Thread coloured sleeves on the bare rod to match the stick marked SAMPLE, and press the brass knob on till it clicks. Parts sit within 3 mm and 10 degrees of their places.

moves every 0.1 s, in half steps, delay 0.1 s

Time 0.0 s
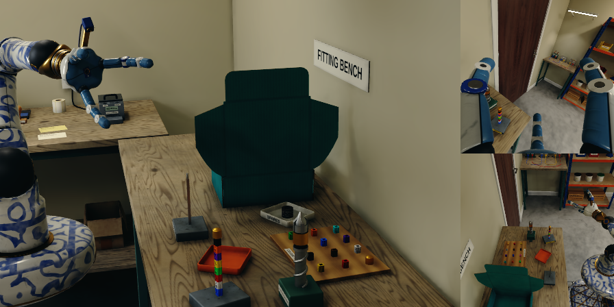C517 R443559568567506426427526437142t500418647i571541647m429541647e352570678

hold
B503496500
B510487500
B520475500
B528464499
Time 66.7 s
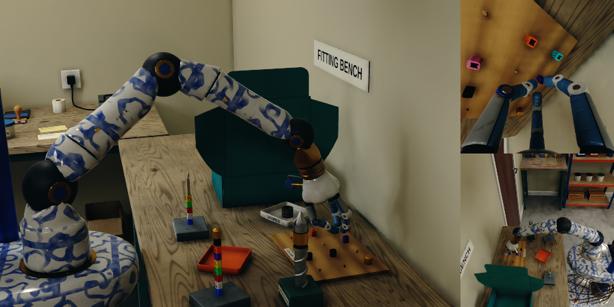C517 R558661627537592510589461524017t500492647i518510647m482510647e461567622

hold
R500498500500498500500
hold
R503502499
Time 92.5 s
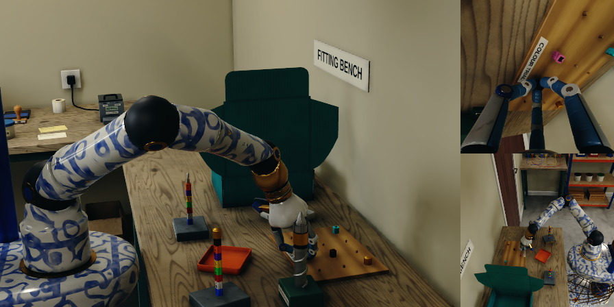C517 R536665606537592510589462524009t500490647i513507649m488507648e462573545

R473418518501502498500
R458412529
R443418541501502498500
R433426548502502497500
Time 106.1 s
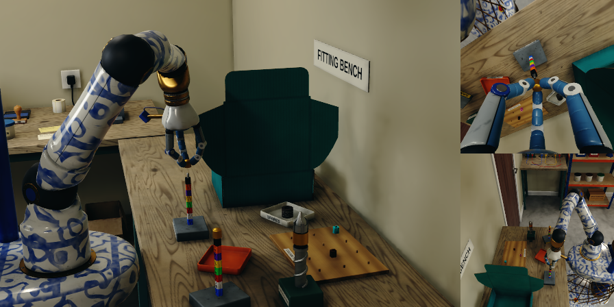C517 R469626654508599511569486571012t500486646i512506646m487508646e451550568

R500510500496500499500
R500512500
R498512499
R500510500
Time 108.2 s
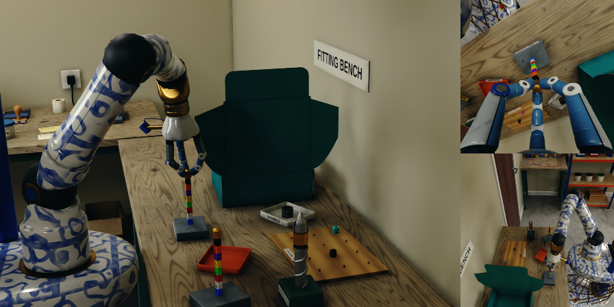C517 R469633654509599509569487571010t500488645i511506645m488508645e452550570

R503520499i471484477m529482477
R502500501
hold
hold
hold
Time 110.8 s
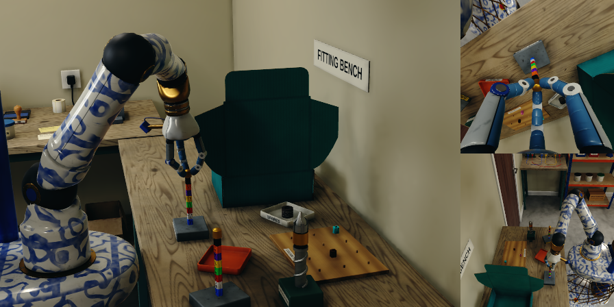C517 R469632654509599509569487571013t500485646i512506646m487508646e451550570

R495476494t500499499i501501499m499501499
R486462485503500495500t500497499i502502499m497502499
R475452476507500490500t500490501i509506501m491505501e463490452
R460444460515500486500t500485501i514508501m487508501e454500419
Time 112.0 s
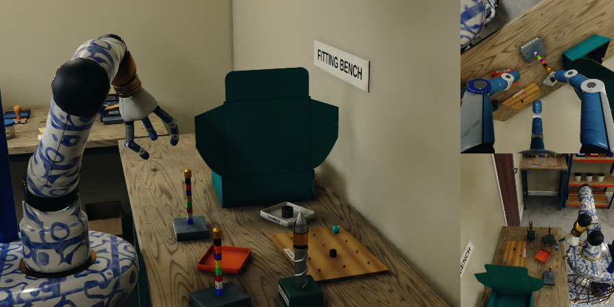C517 R453610638531590530563457565066t500459646i536521646m465520646e435556538

hold
hold
hold
hold
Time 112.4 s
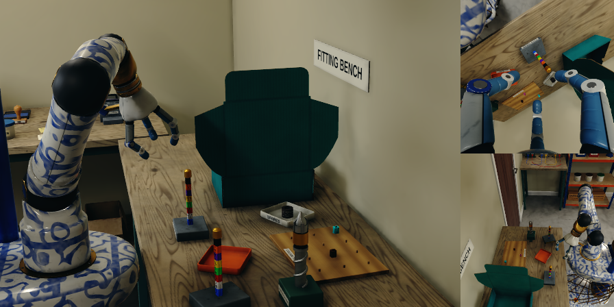C517 R453610638530591530563458565066t500459646i536521646m465520646e435556538

hold
hold
hold
hold
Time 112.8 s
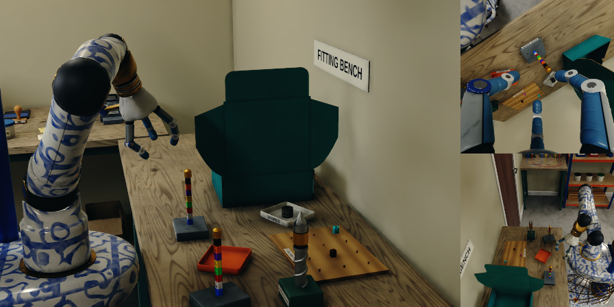C517 R453610638530591530563458565066t500459646i536521646m465520646e435556538

done
